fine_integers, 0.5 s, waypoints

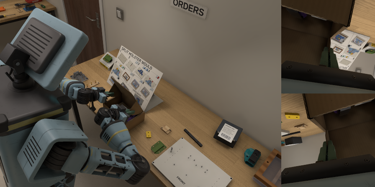R 473 -100 989, 90 -3 -44, 4 100 2, 3. L 475 101 986, 89 3 -45, -5 100 -2, 3. Base. Camera -50 -716 1881, 51 53 -68, 74 -67 3
47327,-10001,98931,495,20286,-62,260,47518,10072,98645,-621,20384,103,255,0,0,0

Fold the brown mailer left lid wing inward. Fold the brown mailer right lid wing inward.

46156,-10139,96259,315,17559,-48,411,46267,10204,96073,-457,17673,38,406,8,-3,0
